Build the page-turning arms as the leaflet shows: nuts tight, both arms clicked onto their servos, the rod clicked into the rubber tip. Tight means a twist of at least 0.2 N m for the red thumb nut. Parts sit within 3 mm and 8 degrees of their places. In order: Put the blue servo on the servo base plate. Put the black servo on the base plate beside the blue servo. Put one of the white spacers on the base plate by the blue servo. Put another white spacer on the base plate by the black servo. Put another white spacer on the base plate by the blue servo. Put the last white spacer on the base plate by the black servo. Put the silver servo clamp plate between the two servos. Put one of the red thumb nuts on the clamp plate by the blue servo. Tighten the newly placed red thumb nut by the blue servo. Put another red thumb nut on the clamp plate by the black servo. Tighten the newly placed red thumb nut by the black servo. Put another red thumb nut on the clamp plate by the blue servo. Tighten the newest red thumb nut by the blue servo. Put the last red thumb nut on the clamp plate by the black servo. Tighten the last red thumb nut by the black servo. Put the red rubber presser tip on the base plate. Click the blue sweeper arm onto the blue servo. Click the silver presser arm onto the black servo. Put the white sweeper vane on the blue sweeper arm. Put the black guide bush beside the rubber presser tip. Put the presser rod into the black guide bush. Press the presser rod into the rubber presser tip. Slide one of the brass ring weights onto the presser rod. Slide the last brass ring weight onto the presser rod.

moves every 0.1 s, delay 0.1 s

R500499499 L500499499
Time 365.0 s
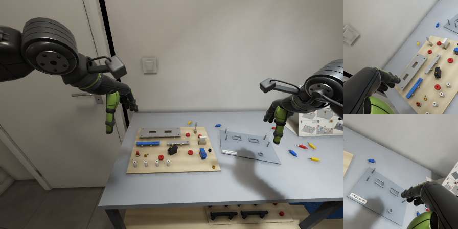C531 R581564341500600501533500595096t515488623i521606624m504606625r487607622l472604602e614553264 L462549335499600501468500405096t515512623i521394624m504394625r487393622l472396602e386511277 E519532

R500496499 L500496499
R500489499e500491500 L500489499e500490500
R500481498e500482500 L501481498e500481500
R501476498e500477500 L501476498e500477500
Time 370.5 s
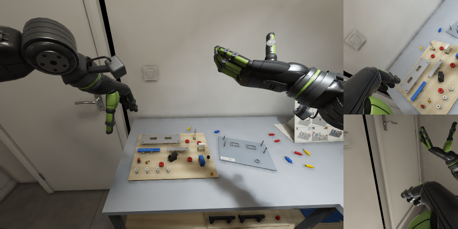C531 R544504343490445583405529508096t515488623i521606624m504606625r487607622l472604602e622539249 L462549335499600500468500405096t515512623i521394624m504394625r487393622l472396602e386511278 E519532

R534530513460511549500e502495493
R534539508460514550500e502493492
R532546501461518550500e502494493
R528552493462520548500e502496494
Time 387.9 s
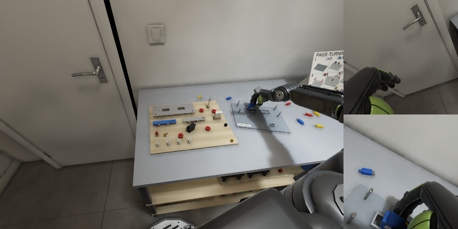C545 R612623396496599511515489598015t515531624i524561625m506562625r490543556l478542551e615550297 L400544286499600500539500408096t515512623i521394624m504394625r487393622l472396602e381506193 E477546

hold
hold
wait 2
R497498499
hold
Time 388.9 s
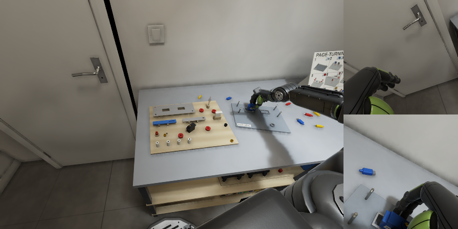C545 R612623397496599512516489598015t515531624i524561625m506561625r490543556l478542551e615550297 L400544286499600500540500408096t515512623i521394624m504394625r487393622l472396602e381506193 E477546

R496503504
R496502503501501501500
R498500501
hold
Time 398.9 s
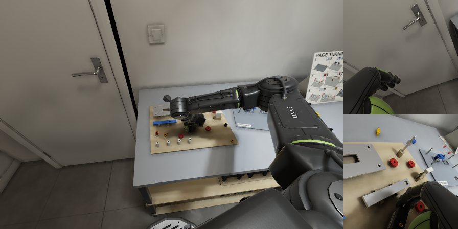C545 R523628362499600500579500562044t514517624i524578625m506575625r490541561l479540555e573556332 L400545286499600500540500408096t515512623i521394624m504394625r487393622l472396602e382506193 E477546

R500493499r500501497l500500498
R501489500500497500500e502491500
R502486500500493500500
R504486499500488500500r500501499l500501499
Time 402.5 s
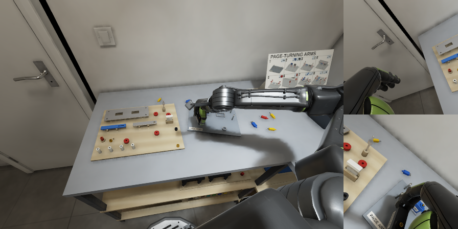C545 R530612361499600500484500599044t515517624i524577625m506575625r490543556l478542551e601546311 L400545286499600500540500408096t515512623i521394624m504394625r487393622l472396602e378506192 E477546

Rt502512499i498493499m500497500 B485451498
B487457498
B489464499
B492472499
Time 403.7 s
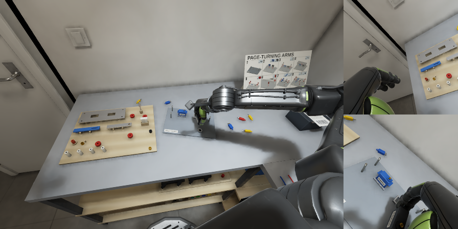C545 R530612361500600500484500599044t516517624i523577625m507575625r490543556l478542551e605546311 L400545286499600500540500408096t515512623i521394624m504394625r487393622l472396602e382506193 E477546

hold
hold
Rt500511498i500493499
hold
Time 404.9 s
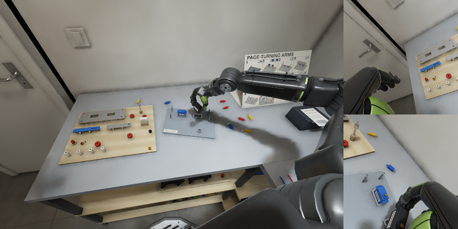C545 R530606377499600498447501585044t515517624i523577625m507575625r490543556l478542551e604545312 L400545286499600500540500408096t515512623i521394624m504394625r487393622l472396602e382506193 E477546

R502495523500481501500
R502498520500481501500
R503501518500481500500
R505505515500481500500
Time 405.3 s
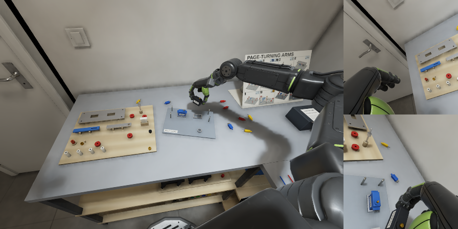C545 R531605388498600497423501563044t515517624i523577625m507575625r490543556l478542551e598546318 L400545286499600500540500408096t515512623i521394624m504394625r487393622l472396602e382506193 E477546

R506509510500481501500
R506513503499481500500
R506516496499481500500e491508506
R506518490500481500500e494507504
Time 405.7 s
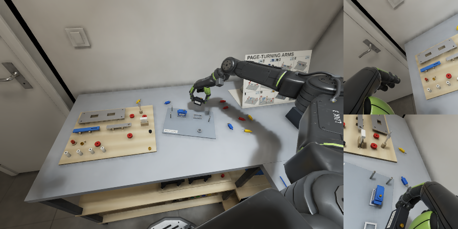C545 R533610391499600495409501542044t515517624i523577625m507575625r490543556l478542551e594549321 L400545286499600500540500408096t515512623i521394624m504394625r487393622l472396602e382506192 E477546

R506520487500482500500
R506523487499484500500
R504521490499489500500
R501515495500495500500
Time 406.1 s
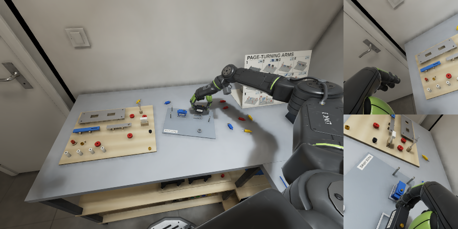C545 R536620386500600494402501518044t515517624i523577625m507575625r490543556l478542551e591553323 L400545286499600500540500408096t515512623i521394624m504394625r487393622l472396602e382506193 E477546

R500508498i500494500
R500503499
hold
hold
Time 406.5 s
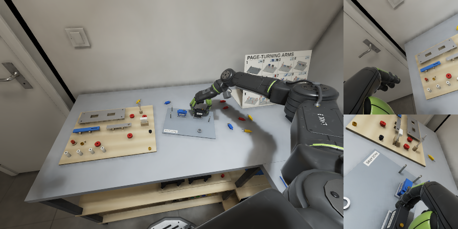C545 R536624386500600494401501516044t515517624i524578625m507575625r490543556l478542551e590556323 L400545286499600500540500408096t515512623i521394624m504394625r487393622l472396602e382506192 E477546

R499501499502500499500
R498504499505500499500
R497505499506500499500
R498504499505500499500
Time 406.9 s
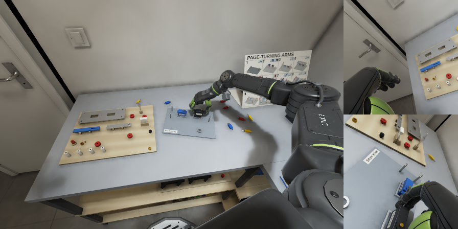C545 R536625386501600499401501516044t515517624i524578626m507575625r490543556l478542551e591556323 L400545286499600500540500408096t515512623i521394624m504394625r487393622l472396602e382506192 E477546

R498502499
hold
hold
hold
R500500499
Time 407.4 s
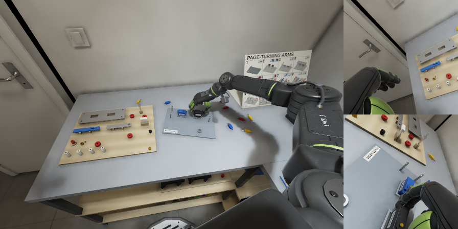C545 R535627386502600502401501516044t515517624i524578626m507575625r490543556l478542551e592556322 L400545286499600500540500408096t515512623i521394624m504394625r487393622l472396602e382506192 E477546

R500501499501499501500
R500501499
R500501499
R500500499
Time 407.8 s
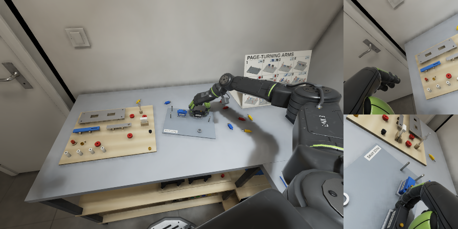C545 R535628386501600503401500515044t515517624i524578626m507575625r490543556l478542551e592557322 L400545286499600500540500408096t515512623i521394624m504394625r487393622l472396602e382506193 E477546

R500499498
R501498497
hold
R501499499498500499500
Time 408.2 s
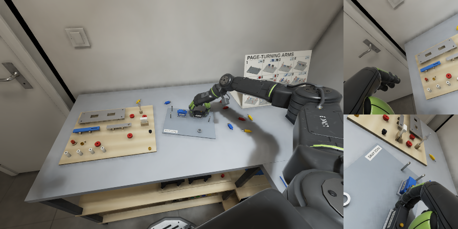C545 R535628386501600503401500515044t515517624i524578626m507575625r490543556l478542551e592557322 L400545286499600500540500408096t515512623i521394624m504394625r487393622l472396602e382506192 E477546

R500500501495500498500
R499500501494500498500
R500500501494500498500
R500500501496500498500t502511498m499496499
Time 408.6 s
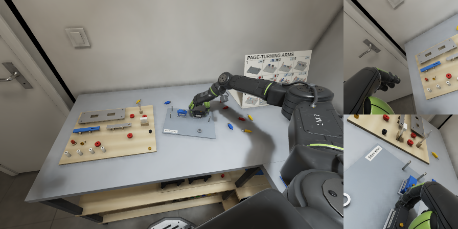C545 R535628386503600496401504515044t515518624i524578626m507575625r490543556l478542551e589557324 L400545286499600500540500408096t515512623i521394624m504394625r487393622l472396602e382506192 E477546

R500501500498500499500
R499502500499500499500
R500502500499500499500
R500501500
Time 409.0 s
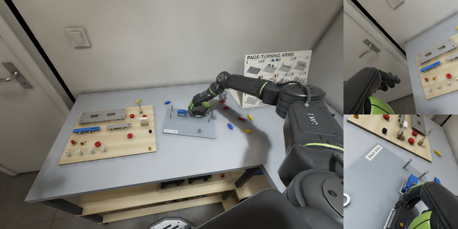C545 R535629387505600492401506514044t515518624i524578626m506575625r490543556l478542551e586558325 L400545286499600500540500408096t515512623i521394624m504394625r487393622l472396602e382506192 E477546

hold
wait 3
Rt500505500i500496500m500498500
Rt500499500i500499500m500499500
Rt500498500i500502500m500502500
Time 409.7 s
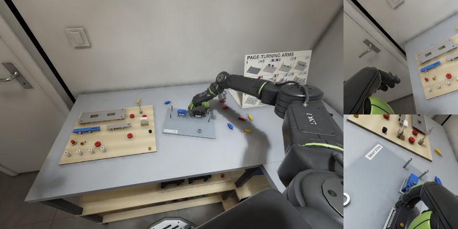C545 R535630387505600492401506514044t515517624i524578626m506575625r490543556l478542551e586558326 L400545286499600500540500408096t515512623i521394624m504394625r487393622l472396602e382506192 E477546

Rt500496500i500504500m500505500
Rt500490500i500511500m500512500r500499502l500499501
Ri500509500r501497503l501497503
Rt500494500i500505500r500498506l500499504
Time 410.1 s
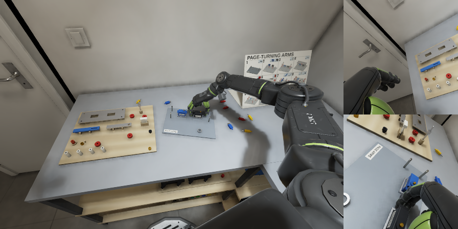C545 R535630387505600492401506514059t515510624i524585626m506583625r490542557l478542551e586558326 L400545286499600500540500408096t515512623i521394624m504394625r487393622l472396602e382506192 E477546

Rm500502500r500499504l501498504
R499490498l501499506
R498476498r500500502l501499504e504487500
R491472494t500505500m500499500r500500504l500500503
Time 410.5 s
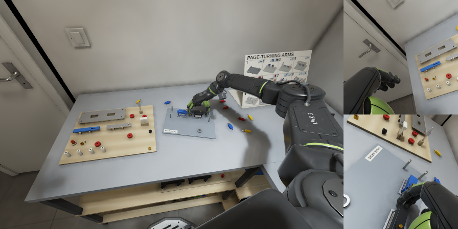C545 R535627386505600492401506514066t515506624i524588626m506587625r490540562l479539557e586558326 L400545286499600500540500408096t515512623i521394624m504394625r487393622l472396602e382506192 E477546

R479480487500501501500t500514500i500496500m500494500r500500502l500501500
R469490482501502501500t500505500i500497500m500495500r500500503l500500501
R464495480501502501500i500497500m500496500
R464497480501502501500t500499500i500497500m500496500e498494501
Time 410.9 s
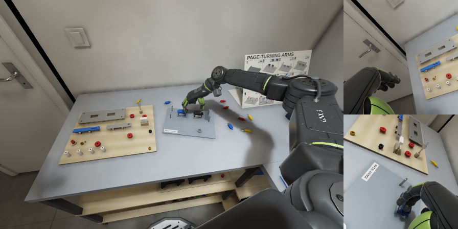C545 R524620381504600493401505516054t515515624i524585626m506583625r490540565l478539559e588553325 L400545286499600500540500408096t515512623i521394624m504394625r487393622l472396602e382506193 E477546

R464497480501502501500t500501500i500496500m500496500e494493504
R463496480502502500500t500504500i500496500m500495500
R462497478501502500500i500496500
R460496477501502501500t500504500i500495500m500495500
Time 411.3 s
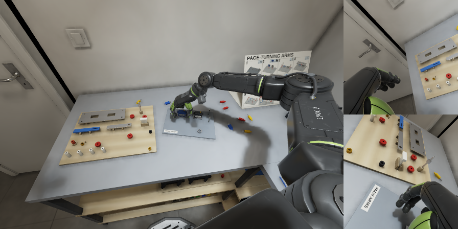C545 R508620372504600494402505519049t515515624i524581626m506578625r490540566l478539560e586551326 L400546286499600500540500408096t515512623i521394624m504394625r487393622l472396602e382506193 E477546

R457496476502502501500t500504500i500495500e482492510
R455497475501502501500i500494500m500495500e477490511
R453496474501502501500t500503500i500495500e472491512
R453496474501502501500t500503500i500494500m500496500e470489511
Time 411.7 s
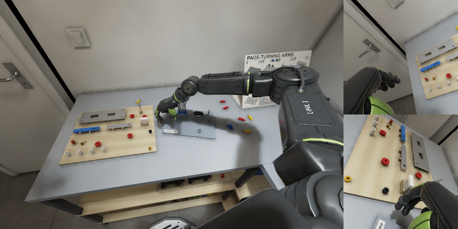C545 R489618362502600495403503523039t515520624i524574626m506573625r490540566l478539560e578548330 L400545286499600500540500408096t515512623i521394624m504394625r487393622l472396602e382506193 E477546

R454496474501502501500t500504500
R456496475501502501500t500504500i500495500m500496500
R458496476502502501500t500504500
R461497477502502501500t500501500m500499500
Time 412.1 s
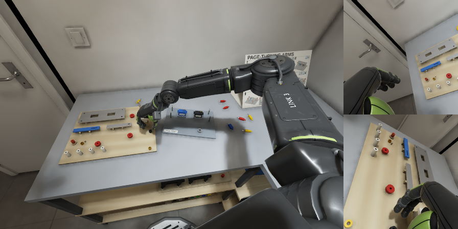C545 R469617351501600497403502525030t515524624i524568626m506569625r490540566l478539560e564543335 L400545286499600500540500408096t515512623i521394624m504394625r487393622l472396602e382506193 E477546

R463497479501503501500t500508499i499495499m500496499r500500499l501500499e465497504
R465497480501503501500t500502500i500500499m500499500r500501500l501500500e466496502
R466497481501502501500t500505499i500497499m500497499r500500499l500500499
R465497480501502501500t500498500i501502500m500501500r500500501l500500501
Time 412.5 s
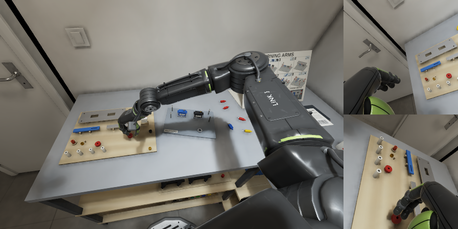C545 R453616342501600499404501529022t515528624i523565625m506566625r490540566l479539559e549541337 L400545286499600500540500408096t515512623i521394624m504394625r487393622l472396602e382506193 E477546

R462495479502502501500
R471497483
R487499491t500499501
hold
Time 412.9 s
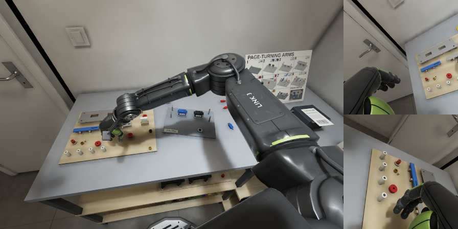C545 R439615335500600501405500531024t515527624i524566625m506566625r490540566l479539560e535542336 L400544286499600500540500408096t515512623i521394624m504394625r487393622l472396602e383506193 E477546

hold
R502498500
B501503500
B503511500
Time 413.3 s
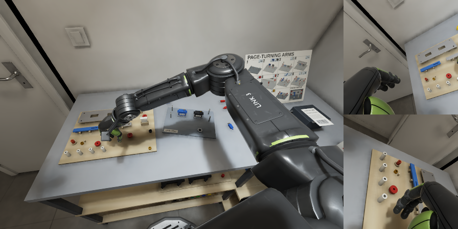C545 R438615335500600501405500531025t515527625i524566625m506566625r490540567l479539560e534543336 L400544286499600500539500408096t515512623i521394624m504394625r487393622l472396602e382506193 E477546

B506522500
B510533501
B513542501
B514549501
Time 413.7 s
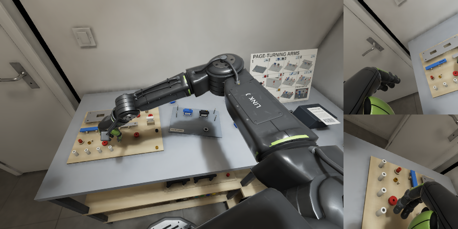C545 R438614335499600501405499531024t515527625i524566625m506566625r490540567l479539560e532543336 L399544286499600500540500408096t515512623i521394624m504394625r487393622l472396602e381506192 E477546

B515553501
B515553501
B515551501
B514547501
